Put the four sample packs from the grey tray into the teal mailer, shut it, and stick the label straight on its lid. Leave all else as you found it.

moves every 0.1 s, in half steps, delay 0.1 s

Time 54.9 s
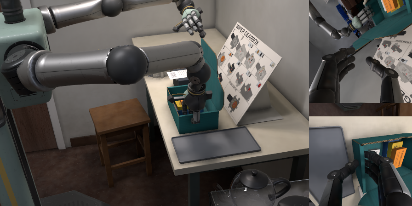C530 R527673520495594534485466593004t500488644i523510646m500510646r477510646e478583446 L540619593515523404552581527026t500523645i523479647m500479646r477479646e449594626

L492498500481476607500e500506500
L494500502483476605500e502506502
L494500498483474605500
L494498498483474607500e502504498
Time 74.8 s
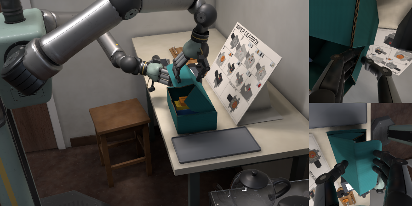C530 R525640537476597504404477486062t500460645i523539646m500539647r477538646e475558495 L520662576593519469529511595000t500509644i523494646m500493647r477492647e419620663

R496498498498502500500 L496498502502506500500i500500498m500499499r500499499
L496498500502504500500t500501500i500500499r500499500
R496500498 Lt500505500i500496499m500495499r500495500
R494500496 L496498500502502500500t500511500i500490499m500489499r500491499
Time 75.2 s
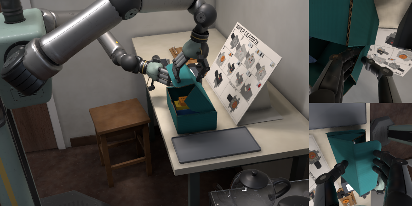C530 R525640537476597504404477487062t500460645i523539646m500539647r477538646e475558495 L519662576592520465533509594002t500511644i523492646m500491647r477490647e417618664

L484494498t500515500i500485499m500486499r500489499
R496498496502502498500 L464488495t500514501i500485501m500487500r500488500e490492508
L436484494i500490501
L420478498506500502500t500504500i500496501
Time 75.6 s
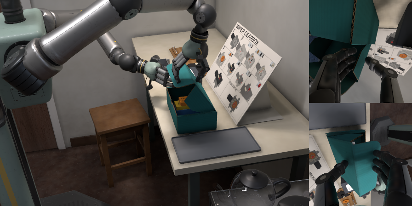C530 R524640537476597504404477487062t500460645i523539646m500539647r477538646e475557494 L515661576591521465534509594026t500523645i523479645m500479646r477480646e416617666

R496500498 L433478536524504505500
R494502498 L458480571542510507500e431426546
R490508498500500498500 L478490575554514510500e447412534
R488514496500500496500 L488502560560516512500
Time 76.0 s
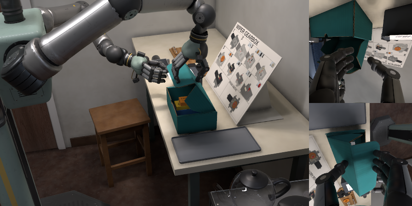C530 R524640536477597505403477487062t500460645i523539646m500539647r477538646e475557492 L502657583589529466537494593033t500526645i523475646m500475646r477475647e404609674

R486520494502500492500 L495510548564516514500
R484524494502500492500 L499514536564514514500
R482526495502500492500 L501514528564514514500
R484526496502500490500 L501518526564516514500e557438466
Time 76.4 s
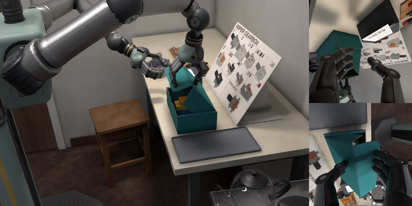C530 R522643536482598505402482487062t500460645i523539646m500539647r477538646e476558484 L500659595582551474550458576034t500526645i523475646m500475646r477475647e401595675

R486522496502500492500 L501518524564516514500e563438458
R490518496502500494500 L503518522562514512500e569444450
R492512498t500500501 L503518524562514512500
L503518520560514512500
